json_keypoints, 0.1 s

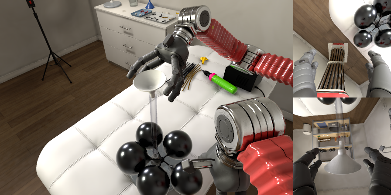R 598 -317 437, 60 64 -48, -70 71 7, 115, tips 19 -65 147, 18 65 147, -18 65 147, -18 -66 147. L 463 -89 293, 0 0 -100, 0 -100 0, 126, tips 18 74 147, 18 -74 147, -18 -74 147, -18 74 147. Camera 612 93 759, 0 -75 -67, -100 5 -5
{"right": {"points": [525.4, -394.1, 494.1, 644.9, -365.2, 432.3, 550.4, -269.6, 441.2], "thumb": [18.7, -65.4, 146.6], "index": [18.4, 65.4, 146.7], "middle": [-18.4, 65.4, 146.6], "ring": [-18.4, -65.6, 146.6]}, "left": {"points": [463.2, -89.6, 413.1, 463.0, -162.5, 293.1, 463.0, -16.4, 293.2], "thumb": [18.4, 74.0, 146.6], "index": [18.4, -74.1, 146.5], "middle": [-18.4, -74.1, 146.5], "ring": [-18.4, 74.1, 146.5]}}

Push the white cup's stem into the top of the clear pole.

{"right": {"points": [534.7, -383.9, 511.3, 647.1, -362.8, 434.7, 552.3, -267.0, 440.9], "thumb": [18.8, -66.0, 146.7], "index": [18.4, 66.0, 146.8], "middle": [-18.4, 65.5, 145.9], "ring": [-18.4, -66.4, 146.3]}, "left": {"points": [463.2, -89.4, 413.1, 463.1, -162.4, 293.1, 463.1, -16.3, 293.1]}}
